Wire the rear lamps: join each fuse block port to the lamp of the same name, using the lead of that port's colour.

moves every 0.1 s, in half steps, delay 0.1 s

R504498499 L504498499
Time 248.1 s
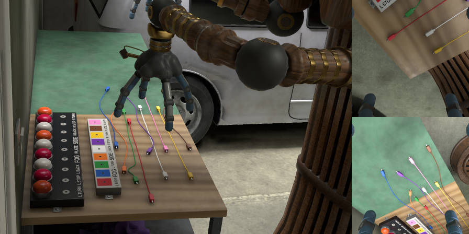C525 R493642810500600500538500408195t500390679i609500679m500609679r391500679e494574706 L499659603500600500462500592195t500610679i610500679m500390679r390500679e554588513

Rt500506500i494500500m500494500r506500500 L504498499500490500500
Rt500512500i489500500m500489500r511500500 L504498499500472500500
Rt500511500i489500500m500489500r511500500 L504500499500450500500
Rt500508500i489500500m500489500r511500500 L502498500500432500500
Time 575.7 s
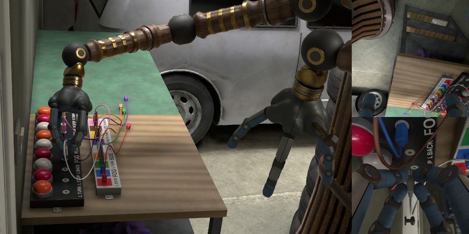C525 R435701609502582443572459444017t500482678i518500679m501519679r482499679e518629710 L571643511491598519465515407195t500610679i610500679m500390679r390500679e670571451

R503532503r515512491
R504520499
R503512497
R501508496
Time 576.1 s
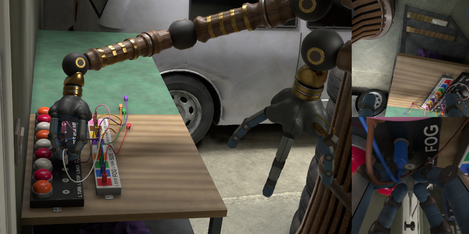C525 R435706609502582443572460444017t500482678i518500679m501519679r482499679e519632709 L571643512491598519465515407195t500610679i610500679m500390679r390500679e670571451

R501506496m487485491
R503506495r516512491
R503504497m487484491
R501504498r516513491
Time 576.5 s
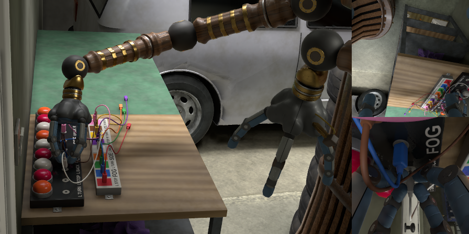C525 R435708607502582443572460444017t500482678i518500679m501519679r481499679e519633707 L571643511491598519465515407195t500610679i610500679m500390679r390500679e670571451

R502504500
R503504503502500500500
R502504508506500501500
R502504508511500502500r517513490
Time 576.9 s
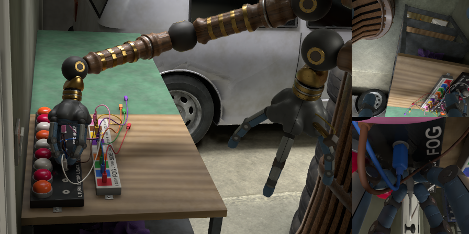C525 R435709607502583444572460444017t500482678i518500679m500519679r481500679e519633707 L571643512491598519465515407195t500610679i610500679m500390679r390500679e670571451

R502502510517500502500
R502500510523498501500m487483490
R501498506529498499500e473454463
R500498502533500500500r518512489
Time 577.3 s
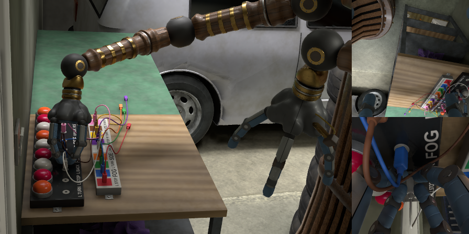C525 R435709609501591458573470438018t500482678i518500679m500519680r481500679e515626703 L571643512491598519465515407195t500610679i610500679m500390679r390500679e670571451

R502496500533500502500m487482489
R502496500533500502500r519512489
R501494498531500501500m487481489
R501494498529500501500
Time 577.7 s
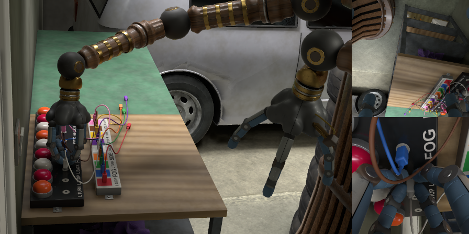C525 R435708609501598480573486433017t500482678i518500679m500519679r481500679e510617693 L571643511491598519465515407195t500610679i610500679m500390679r390500679e670571451

R501494498527500502500r519512489
R502496500521500501500e489476447
Rm487480488
R501498504r520512488
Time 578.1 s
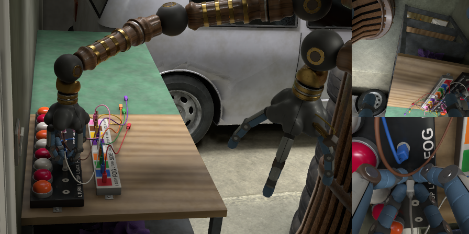C525 R435708609500600495573496432018t500482678i518500679m500519680r481500679e508612685 L571643511491598519465515407195t500610679i610500679m500390679r390500679e670571451

hold
hold
R500500502
R501500498m488479487
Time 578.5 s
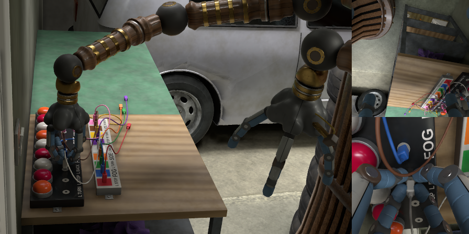C525 R435708609500600494573496432017t500482678i518500679m500519680r481500679e508612684 L571643512491598519465515407195t500610679i610500679m500390679r390500679e670571451

Rr521512487
R504502499
R504504501m487479487
R505504503
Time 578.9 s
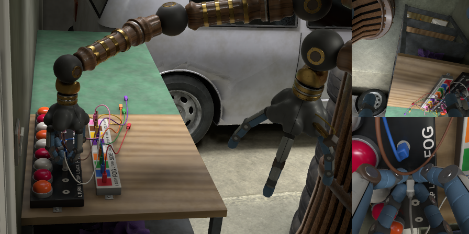C525 R435708608500600495573496432017t500482678i518500679m501518679r482499679e508613684 L571643511491598519465515407195t500610679i610500679m500390679r390500679e670571451

R503504505
R499506506
hold
R503508505r521513487
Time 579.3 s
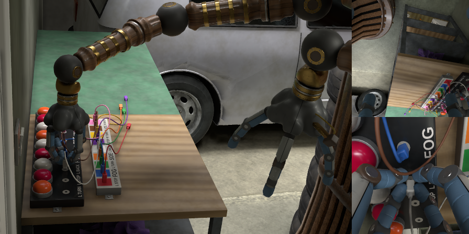C525 R435708608500600494573496432016t500482678i518500679m501518679r482499679e508613684 L571643512491598519465515407195t500610679i610500679m500390679r390500679e670571451

R503510505r521513487
R501510506r521513488
hold
R503508503m485479487r521514488
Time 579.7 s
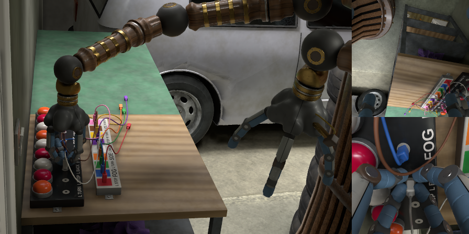C525 R435709609500600494573496432016t500482678i518500679m501518679r482499679e508613684 L571643512491598519465515407195t500610679i610500679m500390679r390500679e670571451

R503506503m485479488
R503506503
R503508503
hold
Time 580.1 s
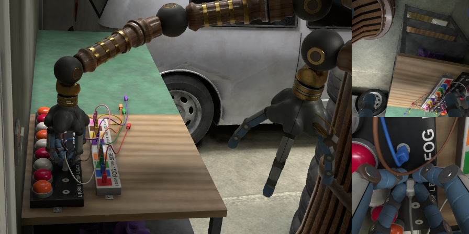C525 R435709609500600494573496432016t500482678i518500679m501518679r482499679e508614684 L571643511491598519465515407195t500610679i610500679m500390679r390500679e670571451

hold
R501506506t500497500i503500500m485483488r518515488
R502504510t500491500i509500500m484490488r511515489
R502504510t500486500i514500500m484497489r503515490
R502502510t500488501i513500501m485500491r500514491
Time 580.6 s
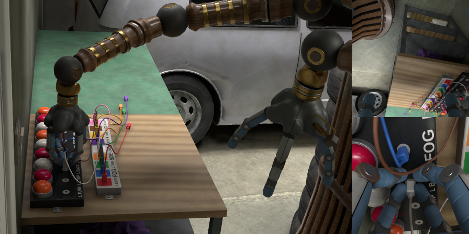C525 R435710609500600494573496432025t500476678i522500678m498521677r479501678e508614685 L571643511491598519465515407195t500610679i610500679m500390679r390500679e670571451

R502498508i509500501m488500493r500512493
R501494506t500497500m490499495r500510495
R503492503m490498496r501509497
R503490503m495498498r501504499
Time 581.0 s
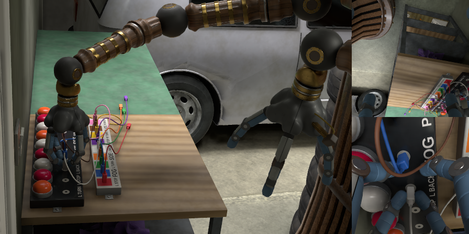C525 R435710611500600495573496432043t500466679i533500679m492529674r472509674e508614686 L571643512491598519465515407195t500610679i610500679m500390679r390500679e670571451

R503488505m497498499r501502500
R501486506m499498500r501501500
Rm500498501r501500501
Rm502499502r501499501
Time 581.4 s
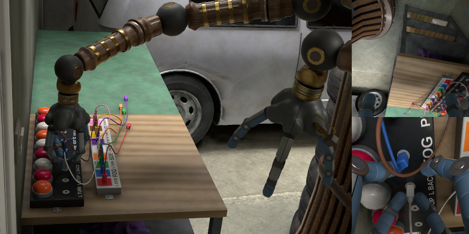C525 R435709611500600495573497432045t500466679i533500679m490531674r469509675e508613687 L571643511491598519465515407195t500610679i610500679m500390679r390500679e670571451

Rm503499502r500498502
R503498503m503500502r500497502
R502496501m505501502r499495502
R502486501504500499500m506503502r498494502
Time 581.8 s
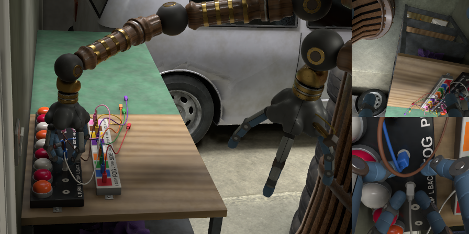C525 R435708611500600495573496432045t500466679i533500679m494531677r469506678e508613687 L571643511491598519465515407195t500610679i610500679m500390679r390500679e670571451

R502472501508500500500m505503501r498495501
R502450501510498500500e491464478
R503428505512496499500r499499500
R507410521513498501500
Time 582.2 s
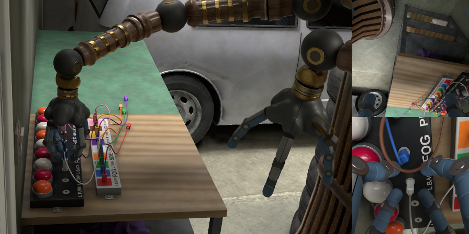C525 R435700612500600501574500432048t500466679i534500679m499533679r467500679e506606685 L571643511491598519465515407195t500610679i610500679m500390679r390500679e670571451

R513408538513498501500
R519420561513498501500e497448540
R524438583512498499500e500452551
R527458596512498499500e507464564
